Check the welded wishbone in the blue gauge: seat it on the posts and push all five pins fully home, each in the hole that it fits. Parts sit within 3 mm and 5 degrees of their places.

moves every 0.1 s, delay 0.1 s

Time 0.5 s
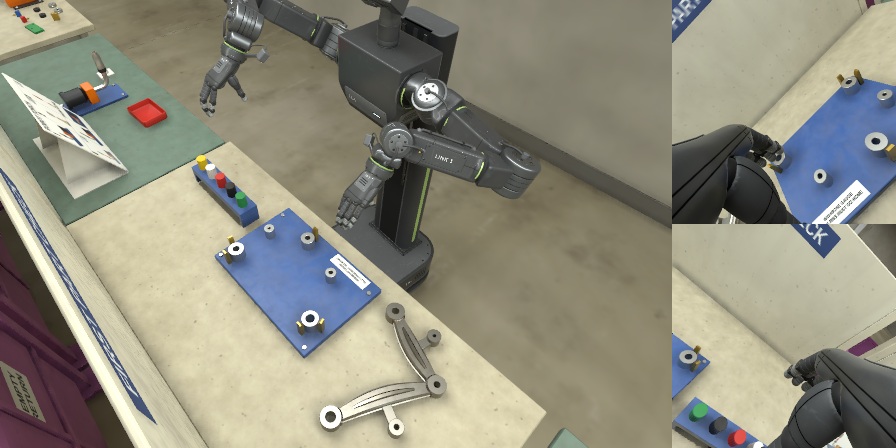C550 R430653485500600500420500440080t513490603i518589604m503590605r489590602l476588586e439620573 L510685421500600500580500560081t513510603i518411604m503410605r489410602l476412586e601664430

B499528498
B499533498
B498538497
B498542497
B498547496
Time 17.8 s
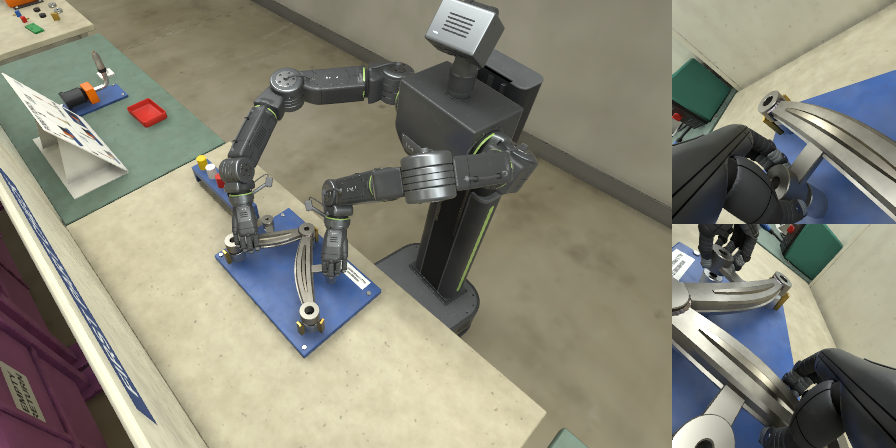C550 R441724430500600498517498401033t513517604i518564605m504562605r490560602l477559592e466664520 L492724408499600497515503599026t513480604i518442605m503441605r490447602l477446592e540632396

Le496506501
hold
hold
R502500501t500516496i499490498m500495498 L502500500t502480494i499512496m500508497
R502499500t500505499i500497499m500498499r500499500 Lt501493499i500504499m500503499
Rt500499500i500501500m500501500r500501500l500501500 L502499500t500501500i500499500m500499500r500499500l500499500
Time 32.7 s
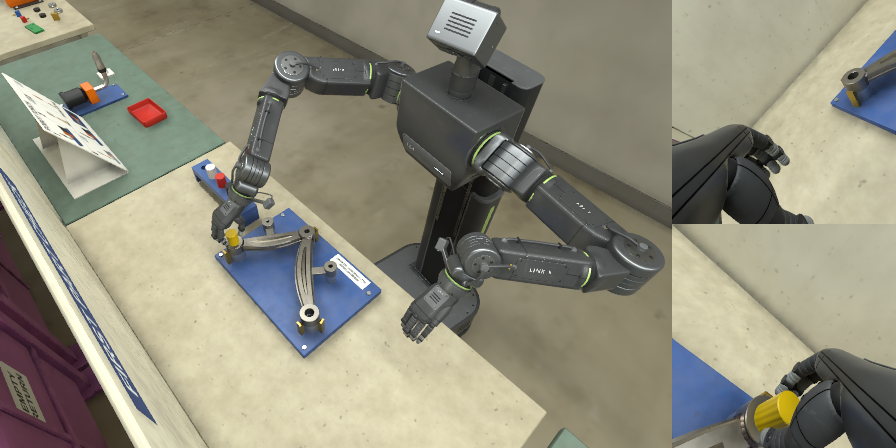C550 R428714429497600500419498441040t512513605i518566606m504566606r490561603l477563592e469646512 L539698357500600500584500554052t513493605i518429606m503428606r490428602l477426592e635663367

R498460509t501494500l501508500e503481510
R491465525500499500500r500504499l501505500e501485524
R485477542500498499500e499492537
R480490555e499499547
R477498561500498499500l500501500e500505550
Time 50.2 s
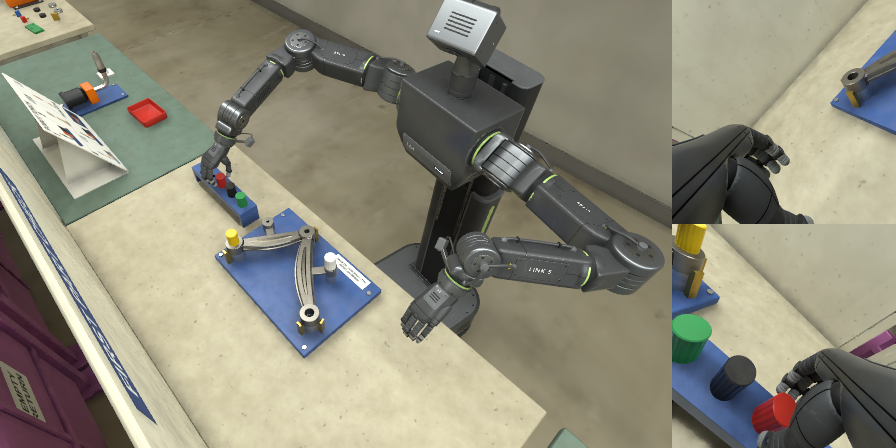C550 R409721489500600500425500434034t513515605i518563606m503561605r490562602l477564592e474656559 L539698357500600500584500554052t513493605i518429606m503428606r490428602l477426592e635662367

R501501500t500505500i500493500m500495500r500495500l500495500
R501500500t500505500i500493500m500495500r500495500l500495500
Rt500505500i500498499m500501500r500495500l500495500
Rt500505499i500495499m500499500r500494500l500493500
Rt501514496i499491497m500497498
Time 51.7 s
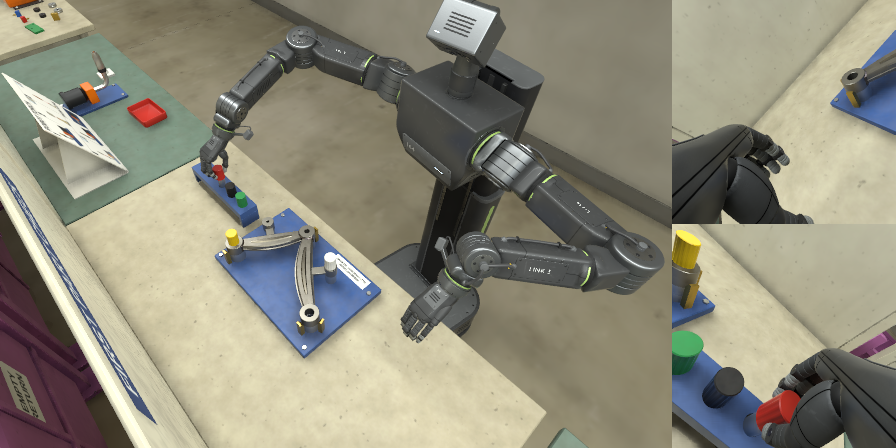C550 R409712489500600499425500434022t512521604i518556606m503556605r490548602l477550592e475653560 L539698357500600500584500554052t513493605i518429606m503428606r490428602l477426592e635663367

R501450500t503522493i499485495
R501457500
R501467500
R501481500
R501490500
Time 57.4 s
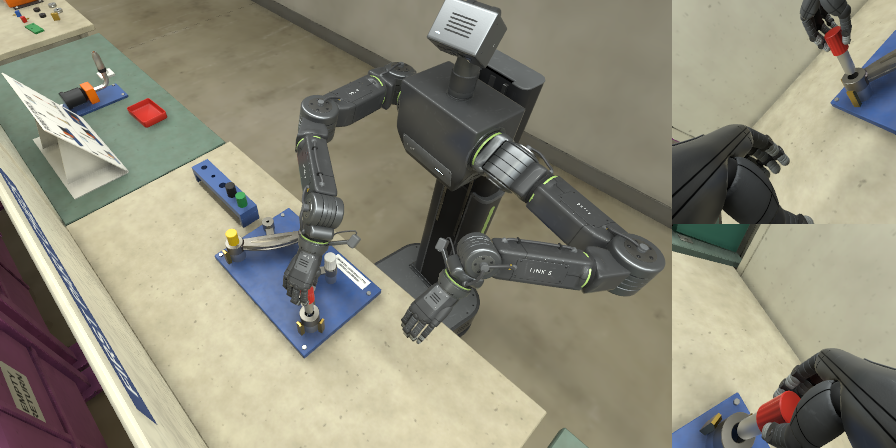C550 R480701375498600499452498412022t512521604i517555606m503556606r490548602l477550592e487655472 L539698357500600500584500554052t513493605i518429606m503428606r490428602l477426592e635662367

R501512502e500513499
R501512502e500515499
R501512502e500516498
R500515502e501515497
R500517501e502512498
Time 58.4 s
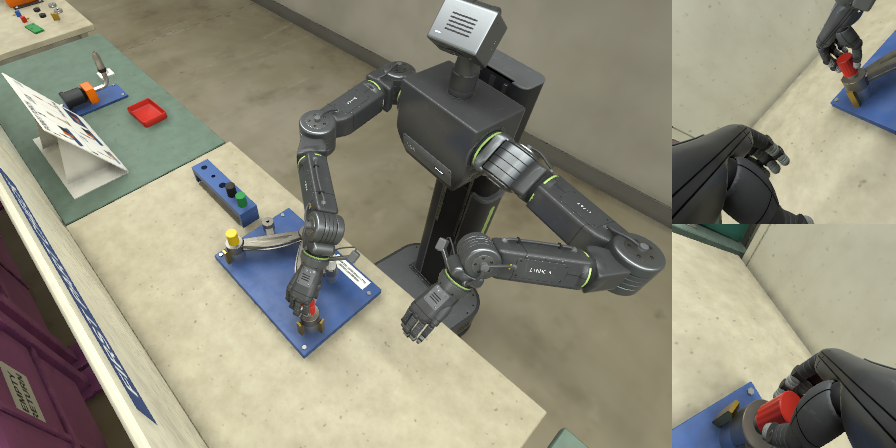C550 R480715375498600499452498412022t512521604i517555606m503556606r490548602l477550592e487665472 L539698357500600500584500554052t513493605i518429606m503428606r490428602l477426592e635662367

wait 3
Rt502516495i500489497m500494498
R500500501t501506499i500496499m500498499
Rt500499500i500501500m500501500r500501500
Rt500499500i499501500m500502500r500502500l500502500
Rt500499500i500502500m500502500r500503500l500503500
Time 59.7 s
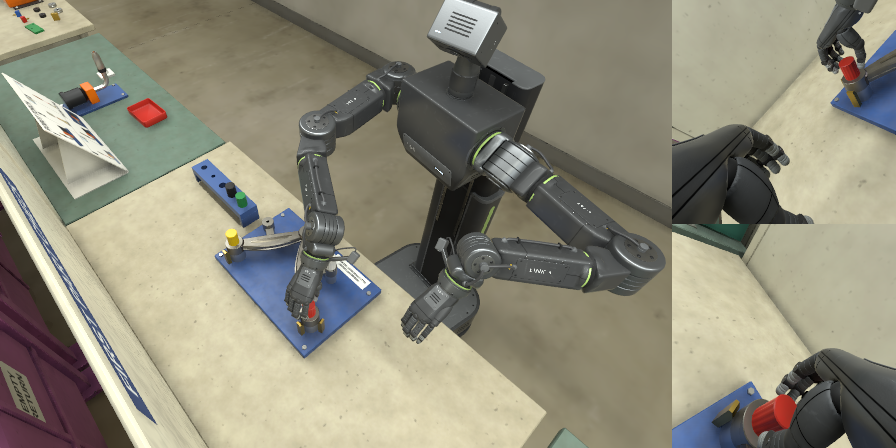C550 R480711375498600499452498412045t512510605i518568606m503568606r490565602l476567593e486664472 L539698357500600500584500554052t513493605i518429606m503428606r490428602l477426592e635662367

R488464524500502500500r500507500l501507499e484480518
R478476540500504500500t500499500e474485533
R470488552500505499500i500500499e469489544
R467496557501505499500
R466500559501505499500
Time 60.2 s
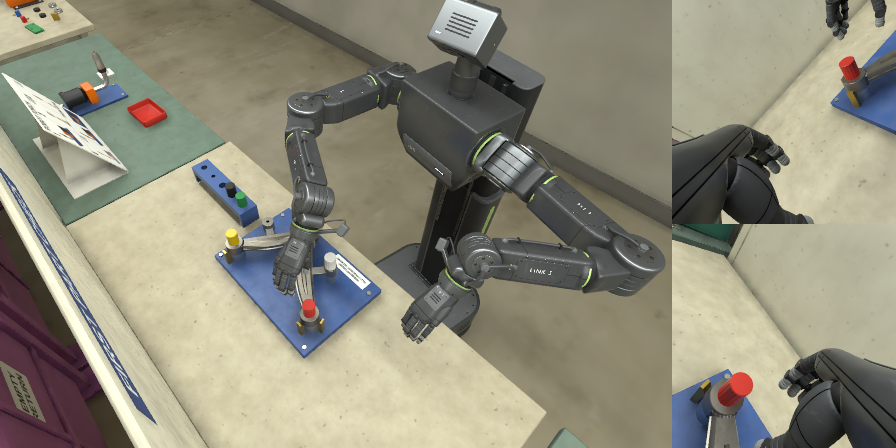C550 R473702387498600498448497414052t513507605i518572605m504572606r490572602l477574592e479658482 L539698357500600500584500554052t513493605i518429606m503428606r490428602l477426592e635662367

R467501559501505499500
R467502560501506499500
R467502560501506499500e484499553
R466502560501506499500
R466502559501505499500
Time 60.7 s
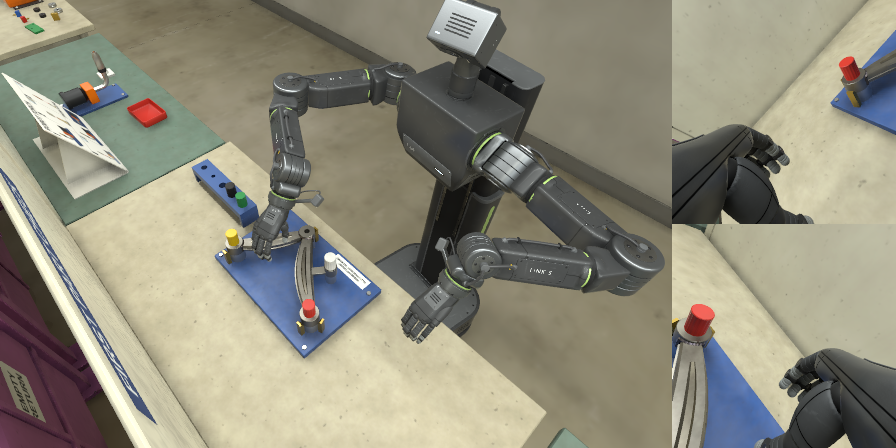C550 R458702411498600499442498419052t512507605i518572605m504572606r490572602l477574592e468658505 L539698357500600500584500554052t513493605i518429606m503428606r490428602l477426592e635663367

R466502559501505499500
R467502559501505499500
R467502560501506499500
R467502559501506499500e503502548
R466502559500506500500e506500547
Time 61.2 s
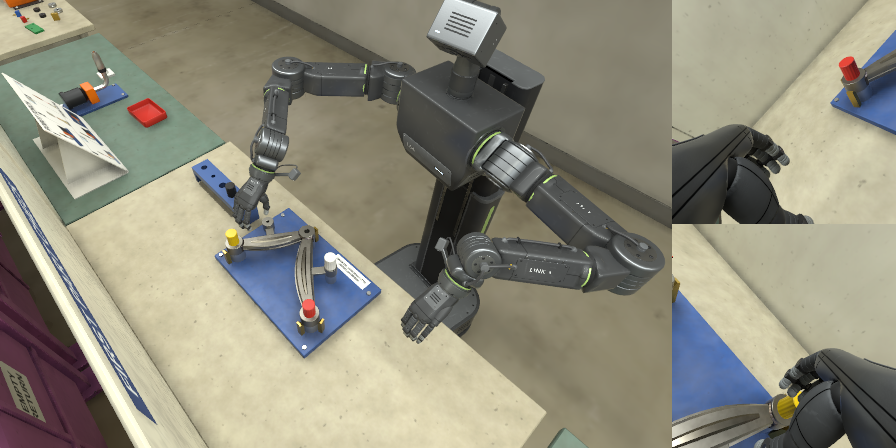C550 R444703436499600499435499424052t513507605i518572605m504572606r490572602l477574592e466659528 L539698357500600500584500554052t513493605i518429606m503428606r490428602l477426592e635663367

R467501558500506500500
R467502559500506500500
R467501558501505499500
R468501557501505499500
R469501554501505500500
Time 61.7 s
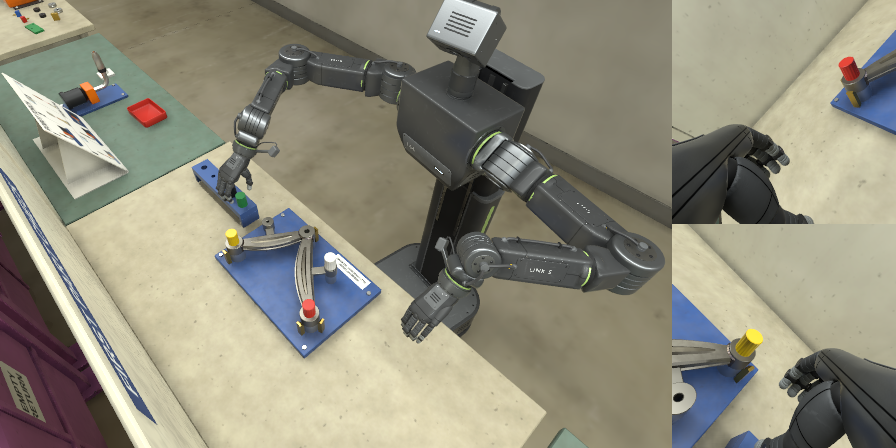C550 R428704462500600500429500430052t513507605i518572605m504572606r490572602l477574592e470660551 L539698357500600500584500554052t513493605i518429606m503428606r490428602l477426592e635662367

R474502546500505500500
R479505537500505500500
R485511527e506502511
R490516520e504502507
R494519512
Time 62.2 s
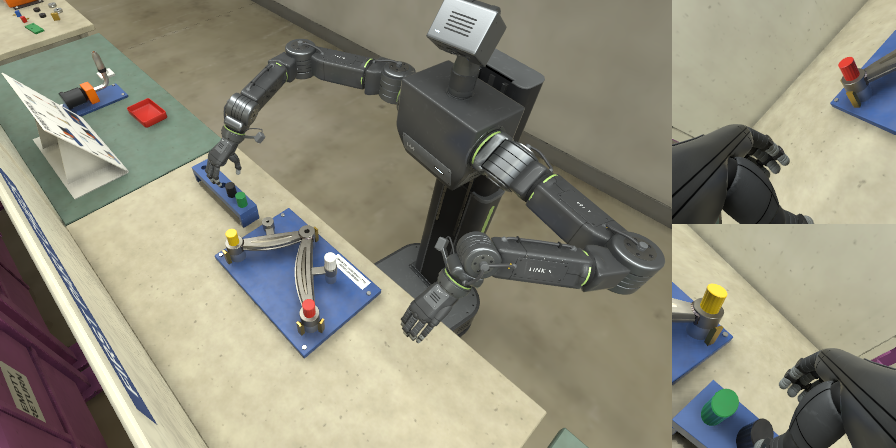C550 R420706477500600500425500434052t513507605i518572605m504572606r490572602l477574592e473661558 L539698357500600500584500554052t513493605i518429606m503428606r490428602l477426592e635662367

R497518507
R499512503
hold
R501502501
hold
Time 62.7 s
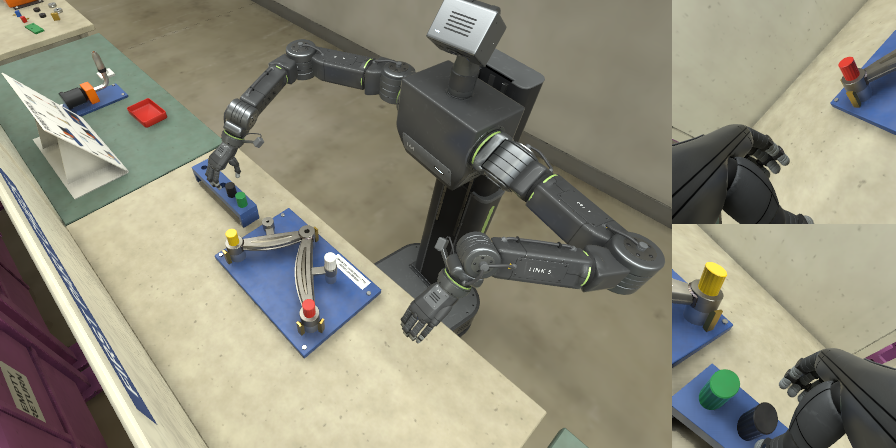C550 R418712479500600500425500434052t513507605i518572605m504572606r490572602l477574592e474663559 L539698357500600500584500554052t513493605i518429606m503428606r490428602l477426592e635662367

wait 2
R501499500
hold
R501499499
R501499499
R501499499
hold
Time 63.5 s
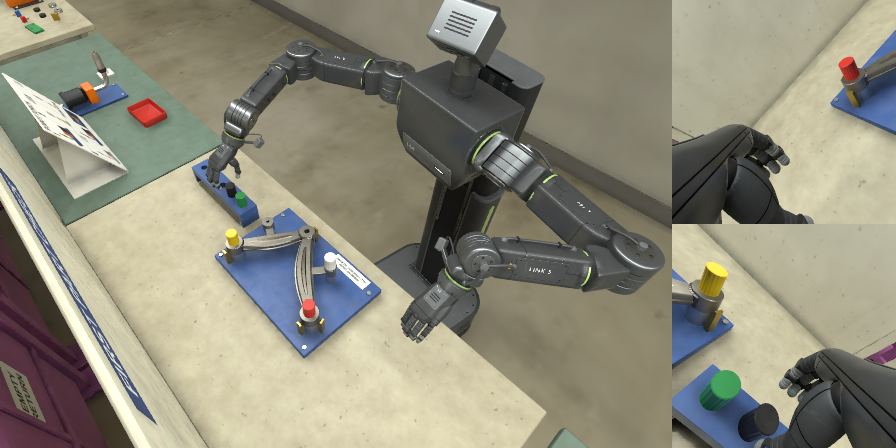C550 R418712479500600500425500434052t513507605i518572605m504572606r490572602l477574592e474663559 L539698357500600500584500554052t513493605i518429606m503428606r490428602l477426592e635662367

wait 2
R502505502t500505500i500494501m500495500r500495500l500496500
R502511502
R502517502t500505500i500495500m500495500r500495500l500496500
R502520502t500504500i500495500m500495500r500495500l500496500
R502520501t500504500i500494500m500495500r500495500l500496500
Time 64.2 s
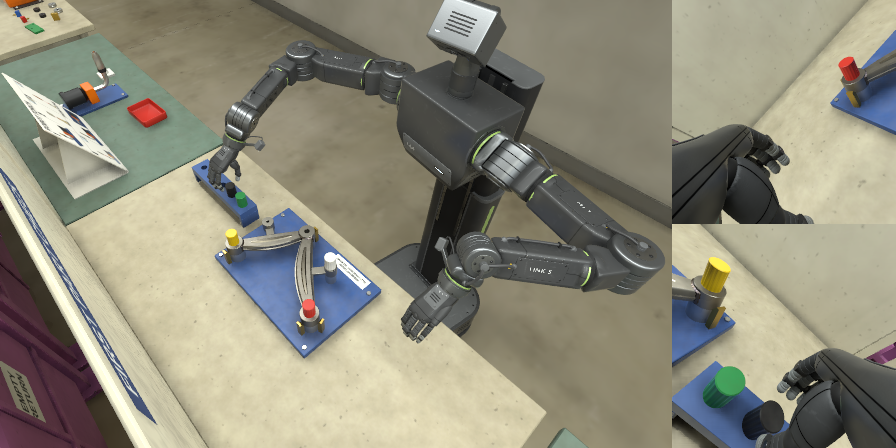C550 R418715479500600500425500434043t513511605i518566606m504567606r490567602l477569592e474664559 L539698357500600500584500554052t513493605i518429606m503428606r490428602l477426592e635662367

R501517501t500504500i500495500m500494500r500495500l500496500
R501511501t500504500i500494500m500494500r500494500l500496500
Rt500504500i500494500m500494500r500494500l500496500
Rt500504500i500494500m500494500r500494500l500496500
Rt500505500i500499500m500494500r500494500l500496500
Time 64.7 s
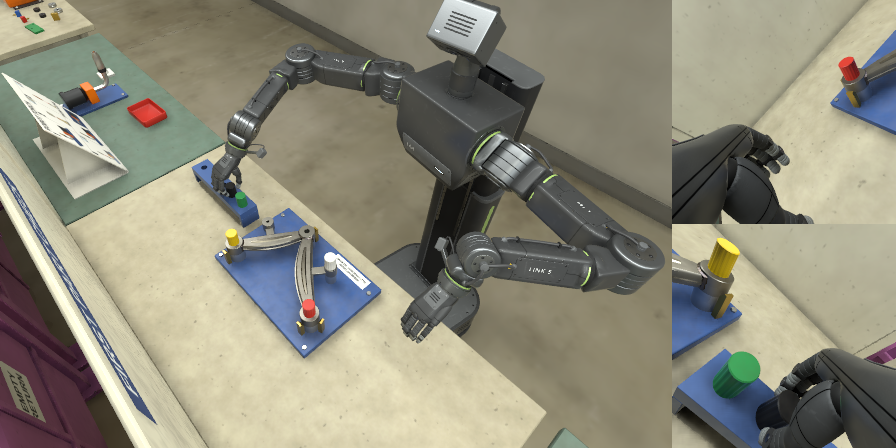C550 R419722479500600500425500434027t513518605i518557606m504558606r490558603l477562592e474666559 L539698357500600500584500554052t513493605i518429606m503428606r490428602l477426592e635662367

Rt500505500m500499500r500494500l500496500
Rt500505499i500494499m500498499r500494500l500492500
Rt501513496i500489497m500495497l500492500
R501499500t501520494i499485496m500492497
R501492500t502521493i499486495
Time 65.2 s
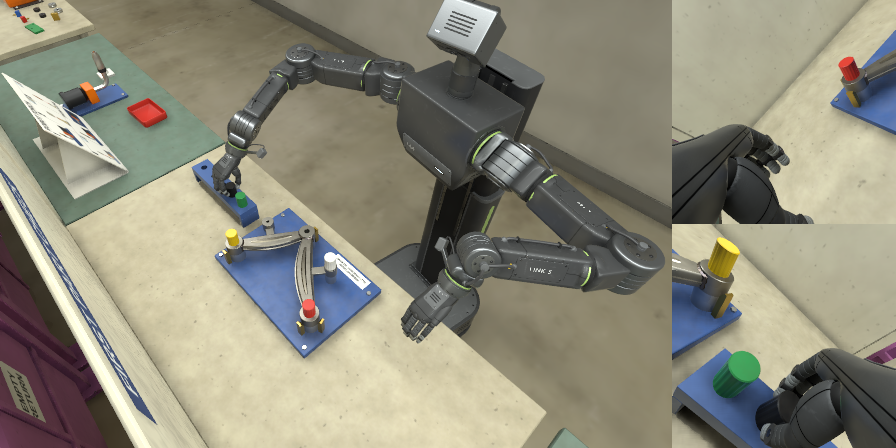C550 R419722479500600500425500434023t513520604i518556606m503556605r490549603l477552592e474666559 L539698357500600500584500554052t513493605i518429606m503428606r490428602l477426592e635662367

R501483501t501518495i499487496r500499500l500498500
R501474501t501515496i499489497
R501468501
R501462500t501517495i499488497
R501457500t502520494i500486496e500485499
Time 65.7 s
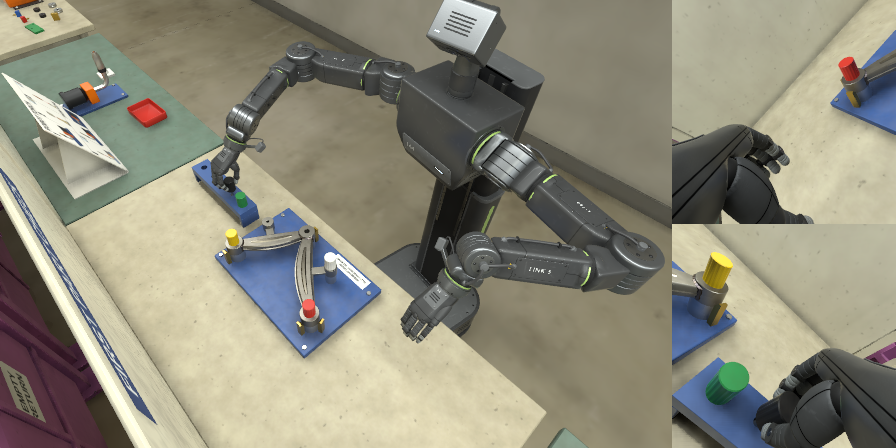C550 R419713479500600500425500434022t513520604i517555606m503556605r490548603l477550592e474663560 L539698357500600500584500554052t513493605i518429606m503428606r490428602l477426592e635662367

R501453500t502522493i500485495m501492497e499483497
R501451501
R501458501
R501467501
R501481500
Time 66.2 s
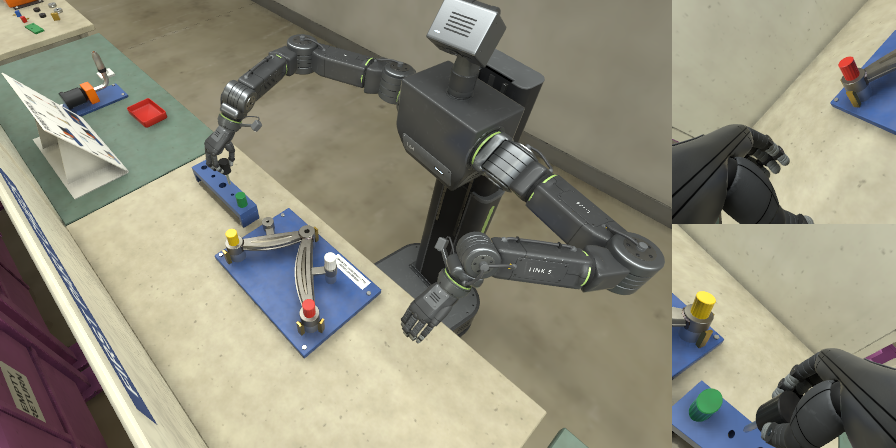C550 R419695479500600500425500434022t513521604i519555606m504556606r490548603l477550592e474657560 L539698357500600500584500554052t513493605i518429606m503428606r490428602l477426592e635663367

hold
hold
R501498501
hold
hold
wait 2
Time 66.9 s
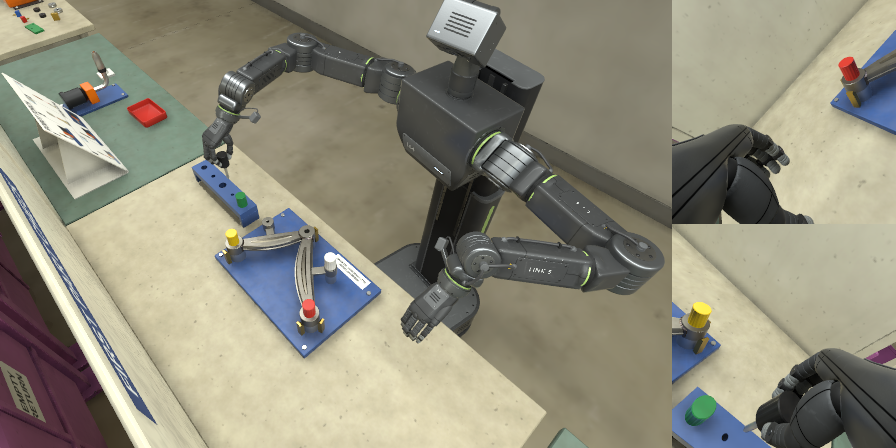C550 R419692479500600500425500434022t513521604i519555606m504556606r490548603l477550592e474657559 L539698357500600500584500554052t513493605i518429606m503428606r490428602l477426592e635663367

hold
R501500501
hold
hold
R501499501
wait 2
R506496495t503522493i498486495
R512493488
R523490476
R532488467
R540490458e491492478
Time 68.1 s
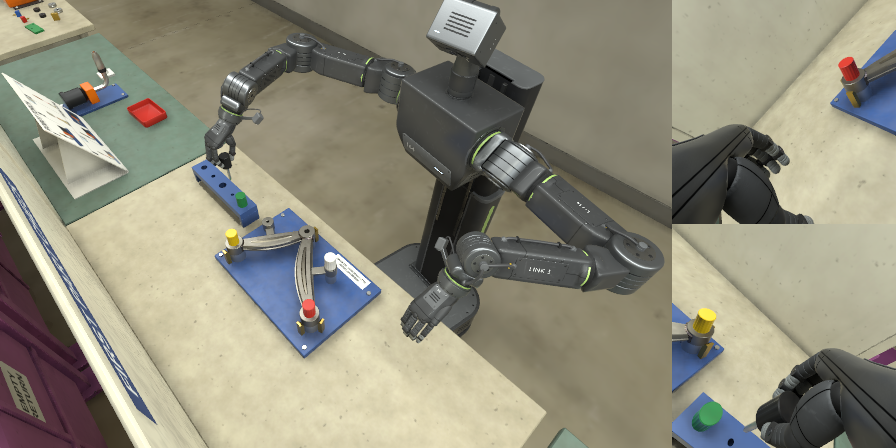C550 R422690476500600500425500434022t513521604i518555606m504556606r490548603l477550592e474656558 L539698357500600500584500554052t513493605i518429606m503428606r490428602l477426592e635663367

R544493454e490490473
R546497452e489491468
R545499454499500500500e490492467
R538502460
R531505469
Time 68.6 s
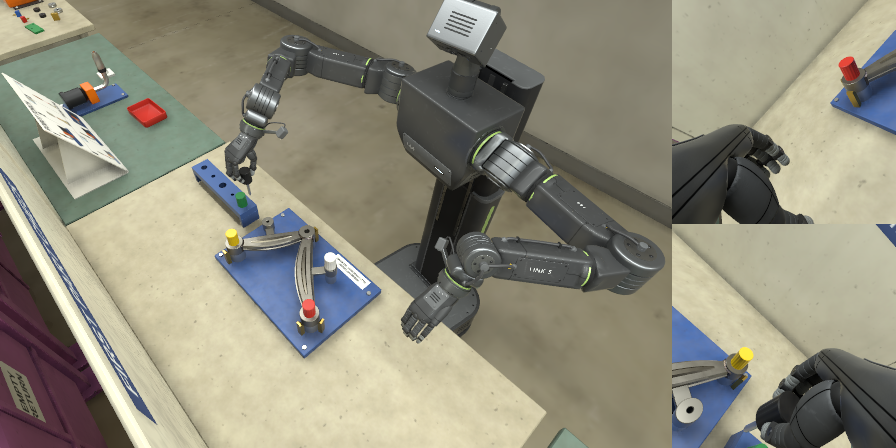C550 R441688455500600500425500434022t513521604i518555606m504556606r490548603l477550592e469652544 L539698357500600500584500554052t513493605i518429606m503428606r490428602l477426592e635662367

R521511479
R515516487
R508519493
R505518497
R502513499
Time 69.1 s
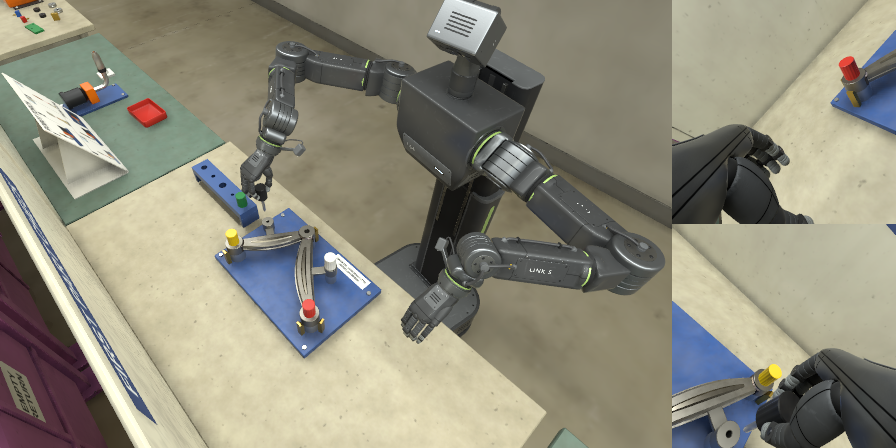C550 R448693447500600499425499434022t513521604i518555606m504556606r490548603l477550592e468654539 L539698357500600500584500554052t513493605i518429606m503428606r490428602l477426592e635662367

hold
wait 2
R501499502
hold
R501502502
R501508501
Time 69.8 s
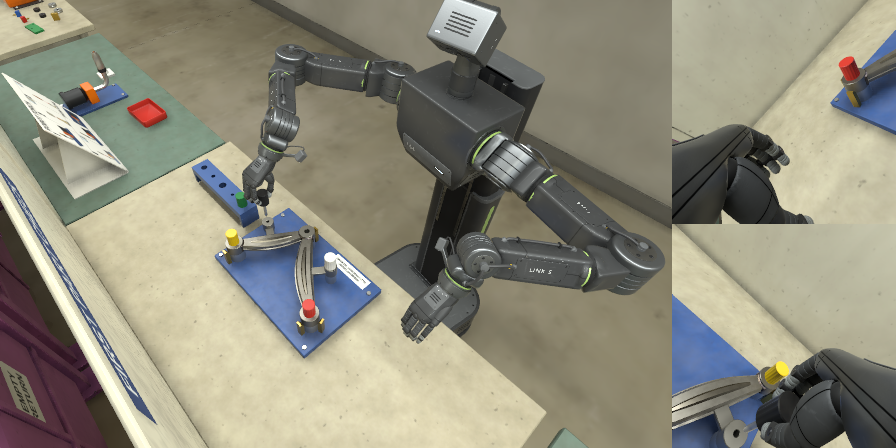C550 R449696446500600499425499434022t513521604i518555606m504556606r490548603l477550592e467655539 L539698357500600500584500554052t513493605i518429606m503428606r490428602l477426592e635662367

R501513501
R501514501
R501514501
R501513501
R500512501
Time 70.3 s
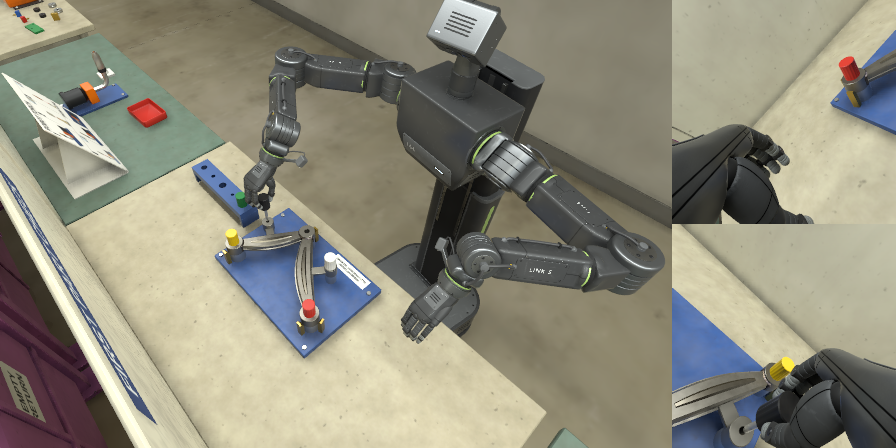C550 R449701446500600499425500434022t513521604i518555606m504556606r490548603l477550592e467658539 L539698357500600500584500554052t513493605i518429606m503428606r490428602l477426592e635662367

R500512501
R500514501e500503501
R500516501
R501518501
R501519501
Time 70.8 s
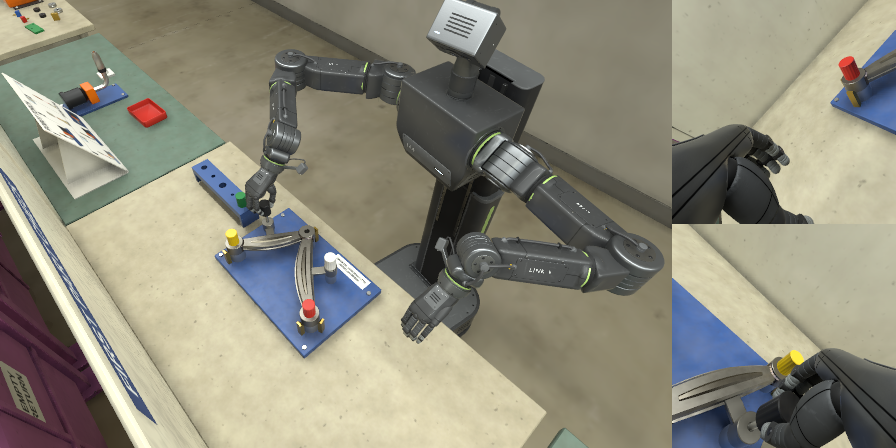C550 R449708446500600499425499434022t513521604i518555606m504556606r490548603l477550592e467660539 L539698357500600500584500554052t513493605i518429606m503428606r490428602l477426592e635663367

R501519501
R500517501
R501513501499500500500
R501508501
hold
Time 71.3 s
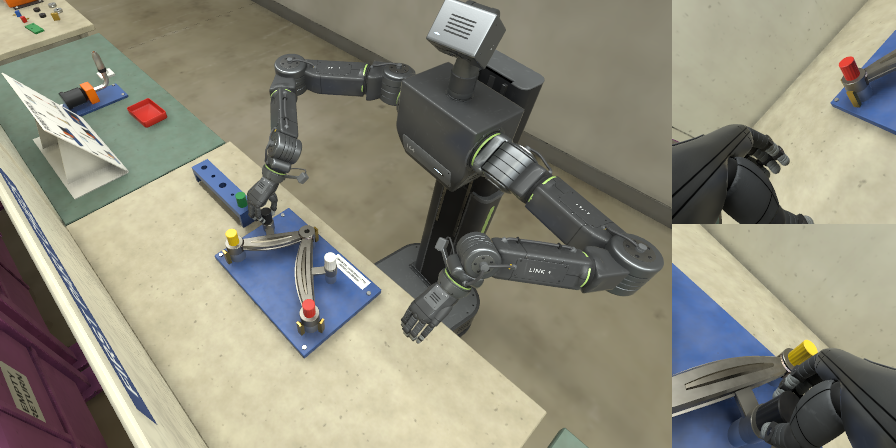C550 R449716446500600499425499434022t513521604i518555606m504556606r490548603l477550592e467664538 L539698357500600500584500554052t513493605i518429606m503428606r490428602l477426592e635663367

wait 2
R500500501t501517495i499489496m500494498
Rt500506499i500496499m500498499
Rt500499500i500501500m500501500r500501500l500501500
Rt500499500i500501500r500502500l500502500
Rt500499500i500502500m500502500r500503500l500503500
R501498501t500498500i500502500m500503500r500503500l500503500
R501492501t500495500i500507500m500506500r500507500l500507500
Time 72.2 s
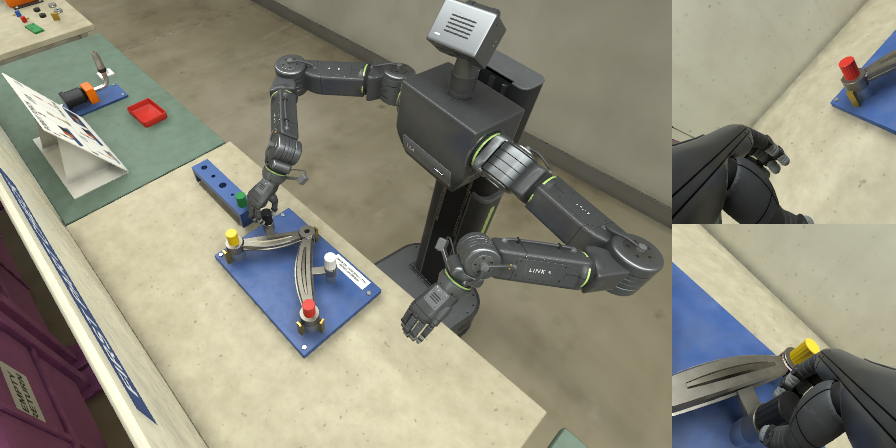C550 R449716446500600499425499434027t513518605i518557606m503558606r490551603l477552592e467664538 L539698357500600500584500554052t513493605i518429606m503428606r490428602l477426592e635663367

R500483502t500491500i500511500m500510500r500517500l500516500
R499470503t500490500i500512500m500512500l500516500
R496461506r500510500l501511500
R485467518r500507499l501505500
R472478531501500500500t500499500l500504499
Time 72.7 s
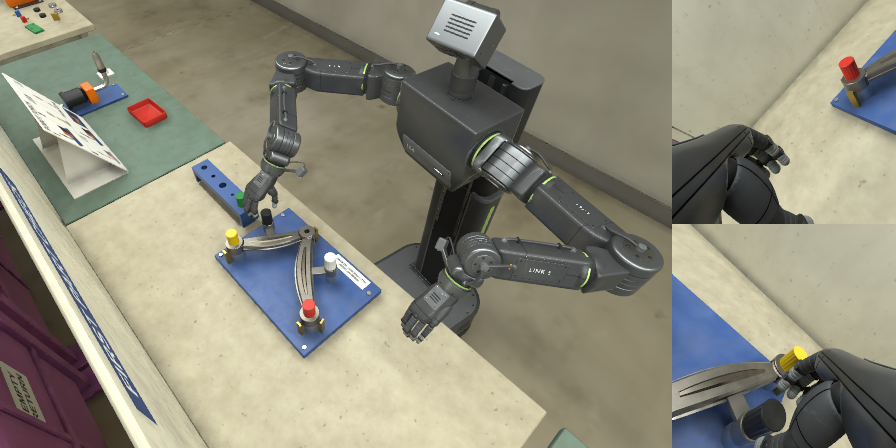C550 R448708447500600499425499434050t513508605i518570606m503571606r490567603l477570592e467661540 L539698357500600500584500554052t513493605i518429606m503428606r490428602l477426592e635663367

R462492542e509498532
R459500545e510501532
R463506541l500501500e509502526
R470509534
R479513524
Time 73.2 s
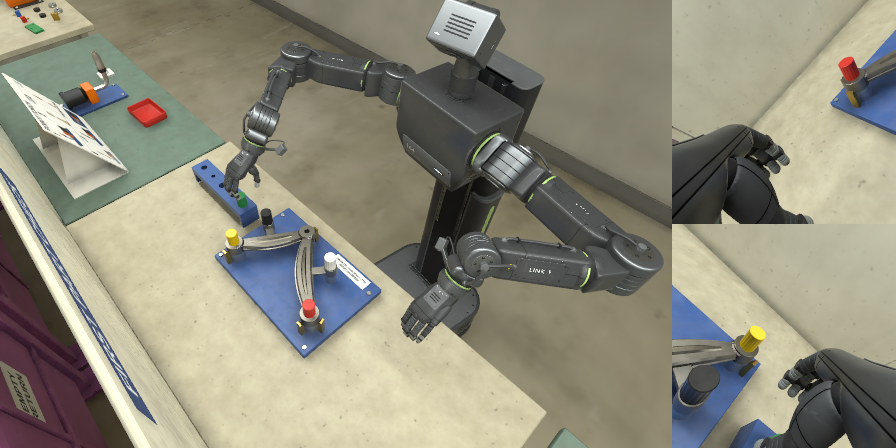C550 R433704463500600499425500434052t513507605i518571606m503572606r490572602l477574591e471660553 L539698357500600500584500554052t513493605i518429606m503428606r490428602l477426592e635663367

R486517517
R492519510
R496518506
R499513503
hold
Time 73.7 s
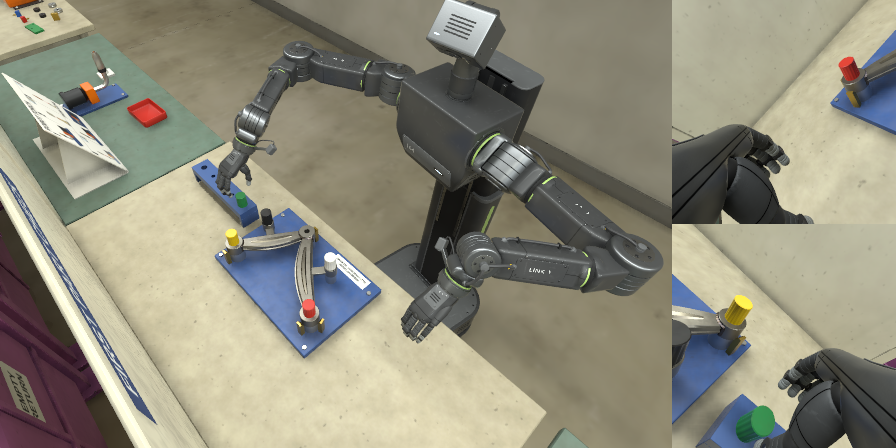C550 R427711469500600499425500434052t513507605i518571606m503572606r490572602l477574592e472663555 L539698357500600500584500554052t513493605i518429606m503428606r490428602l477426592e635663367

hold
hold
hold
R502505500501500500500t500505500i500497500m500495500r500495500l500495500
R502512500
R502518500t500505500i500497500m500495500r500495500l500495500
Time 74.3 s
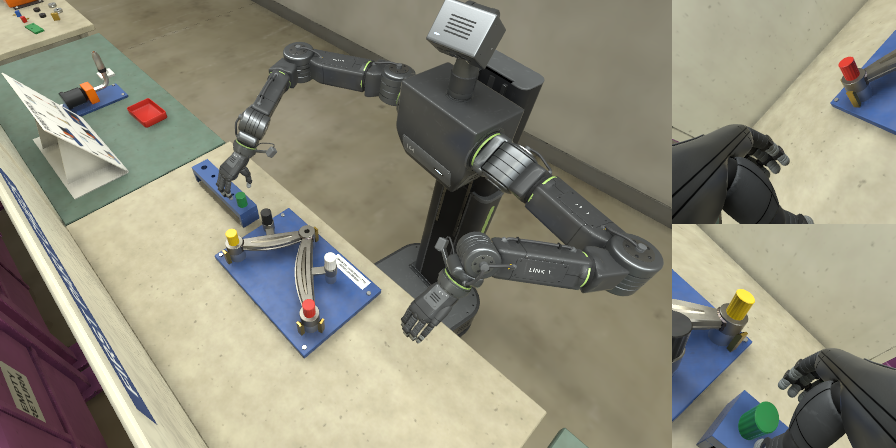C550 R428713469500600500425500434048t513509605i518570606m503569606r490569602l477571592e472663555 L539698357500600500584500554052t513493605i518429606m503428606r490428602l477426592e635663367

R501520500t500504500i500496500m500495500r500495500l500495500
R501519500t500504500i500495500m500494500r500495500l500495500
R501517501t500504500i500494500m500494500r500495500l500495500
R501511501t500504500i500494500m500494500r500495500l500495500
Rt499504500i500493500m500494500r500496500l500495500
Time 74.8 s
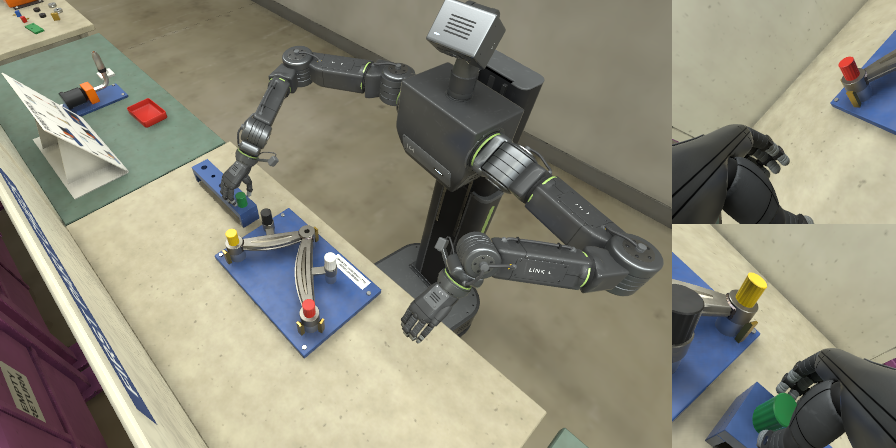C550 R428721469500600500425500434034t513515605i518563606m503561606r490562602l477563592e472666554 L539698357500600500584500554052t513493605i518429606m503428606r490428602l477426592e635663367

Rt499505500i500493500m500494500r500496500l500495500
Rt500505500i500493500m500499500r500496500l500495500
Rt500505499i500497499r500496500l500495500
Rt501508498i499494498m500496498r500492500l500494500
Rt501514496i499491497m500493498
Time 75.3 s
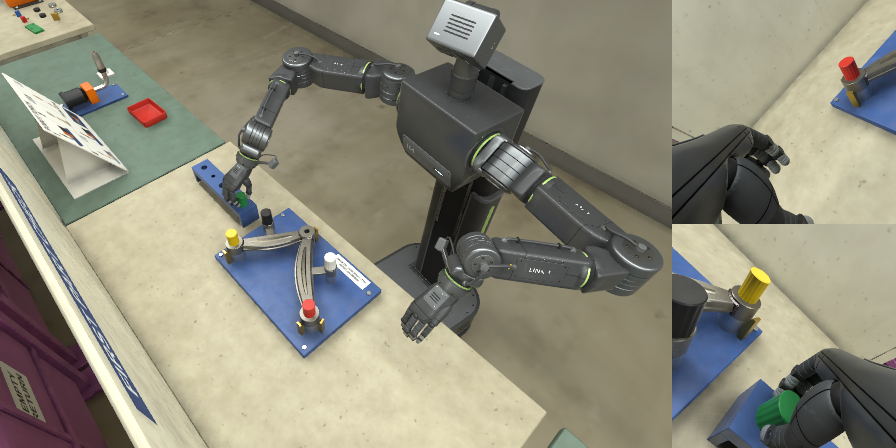C550 R428722469500600500425500434025t512519605i518557606m503557606r490555602l476555592e472666554 L539698357500600500584500554052t513493605i518429606m503428606r490428602l477426592e635663367

Rt501515496i499489497
Rt501515496
R501497501m501494498
R501491501
R501483501
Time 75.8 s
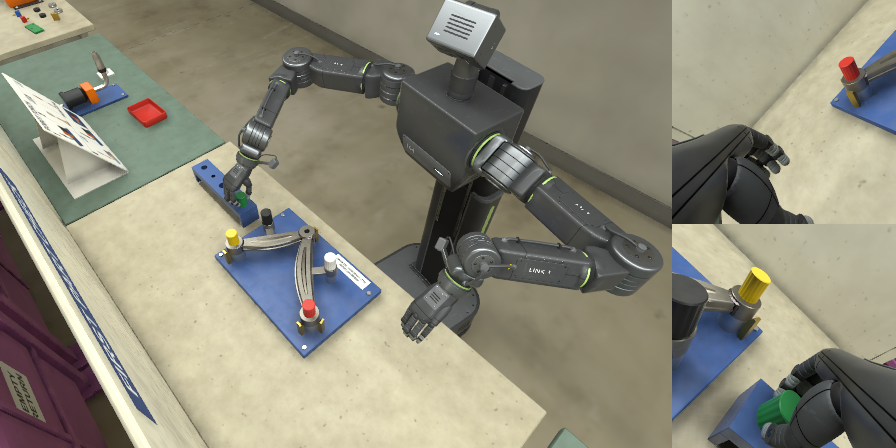C550 R428722469500600500425500434023t513521604i518556606m503556606r490549602l476551592e472666554 L539698357500600500584500554052t513493605i518429606m503428606r490428602l477426592e635663367

R501475501
R501468500
R501462500t501517495i500489497m500493498e500485499
R501457500t501519494i499488496m500492497e500482499
R501453501t501521493i499486496
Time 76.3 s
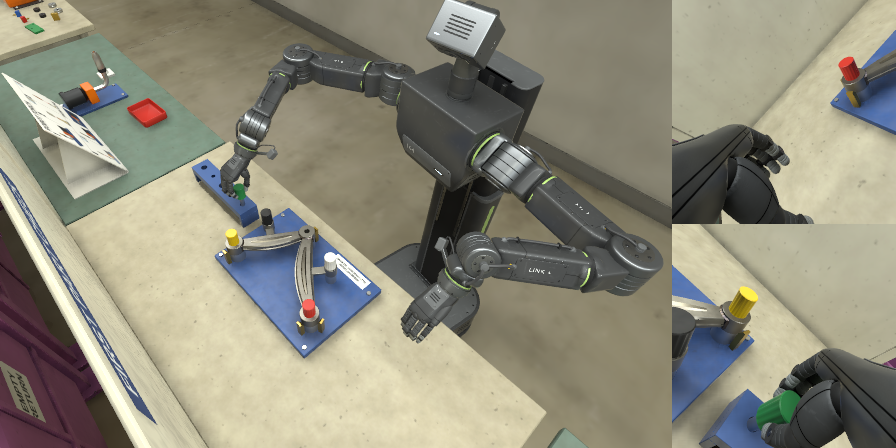C550 R428710469500600500425500434022t513521604i518556606m503556606r490549602l476551592e472661555 L539698357500600500584500554052t513493605i518429606m503428606r490428602l477426592e635663367

R501451501
R501457501
R501468500
R501481500
hold
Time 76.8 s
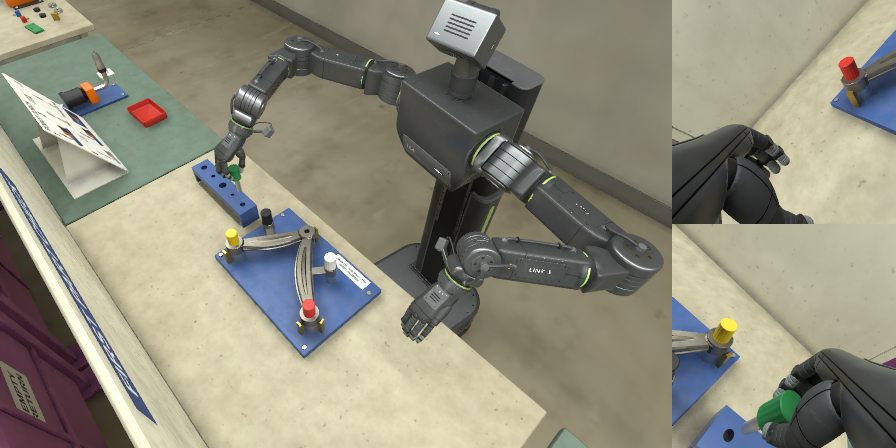C550 R428693469500600500425500434022t512521604i518556606m503556606r490549602l476551592e472656555 L539698357500600500584500554052t513493605i518429606m503428606r490428602l477426592e635663367

R501496501
hold
hold
hold
R506497497
R513494493
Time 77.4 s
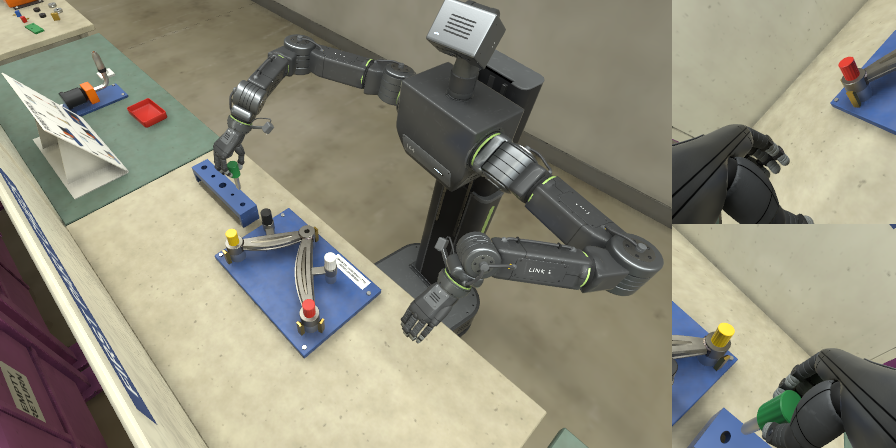C550 R428692469500600500425500434022t512521604i518556606m503556606r490549602l476551592e472656554 L539698357500600500584500554052t513493605i518429606m503428606r490428602l477426592e635663367

R524491485
R534490479
R544491473e495492485
R550493470e494490480
R553496468500500501500e494485476
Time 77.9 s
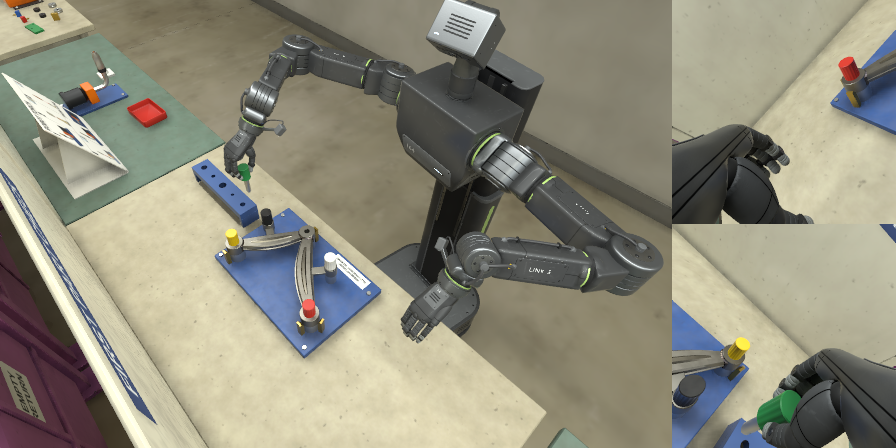C550 R440689461500600500425500434022t512521604i518556606m503556606r490549602l476551592e471653550 L539698357500600500584500554052t513493605i518429606m503428606r490428602l477426592e635663367

R554497467e496475471
R554499467499499501500e499466468
R553499467e501463464
R550499470e503465463
R546500473e506465462
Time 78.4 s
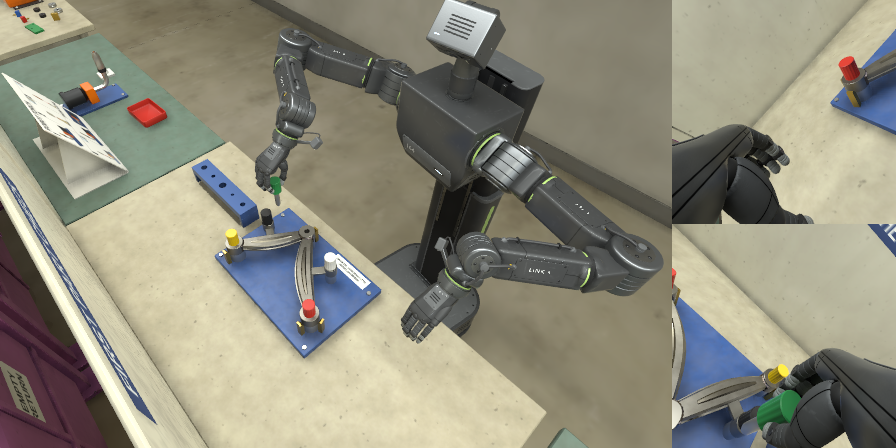C550 R463688446498600500425498434022t512521604i518556606m503556606r490549602l476551592e470641536 L539698357500600500584500554052t513493605i518429606m503428606r490428602l477426592e635663367

R537503478500500500500e507470466
R528507484e506480472
R519512490
R513516494
R507518497499500500500
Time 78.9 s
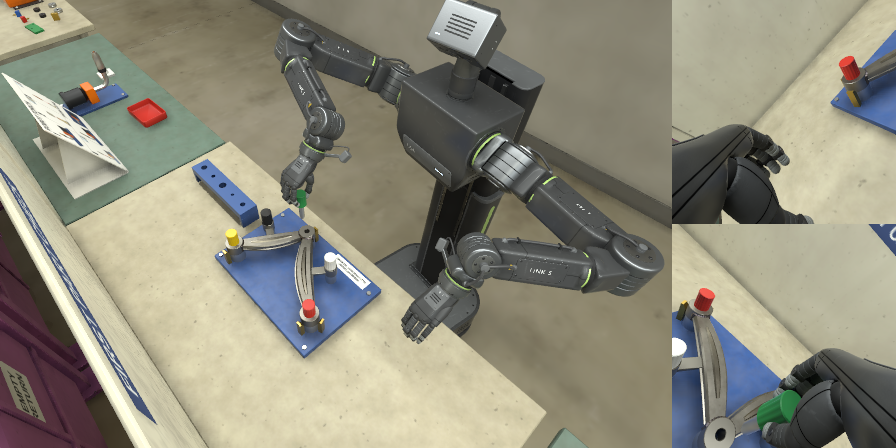C550 R475690438498600500425498434022t512521604i518556606m503556606r490549602l476551592e472633526 L539698357500600500584500554052t513493605i518429606m503428606r490428602l477426592e635663367

R504517499
R502511501
hold
R501501502
hold
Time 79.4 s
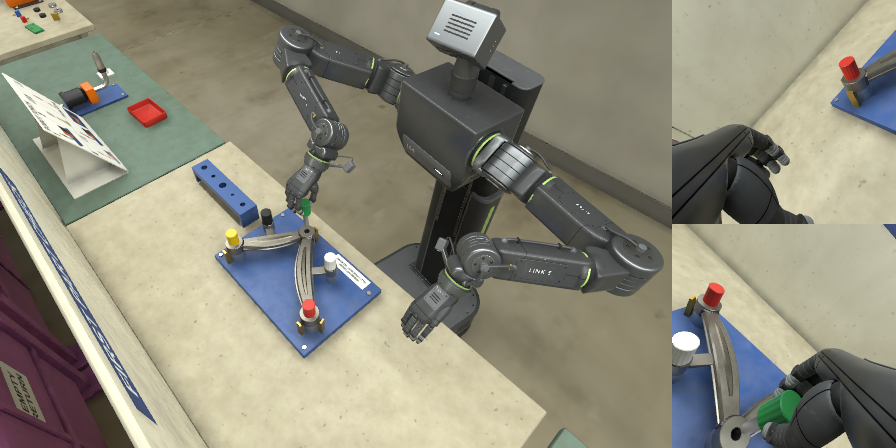C550 R477697437498600499425498434022t512521604i518556606m503556606r490549602l476551592e471636523 L539698357500600500584500554052t513493605i518429606m503428606r490428602l477426592e635663367

hold
hold
hold
R499499502
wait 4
R501505501
R501511501
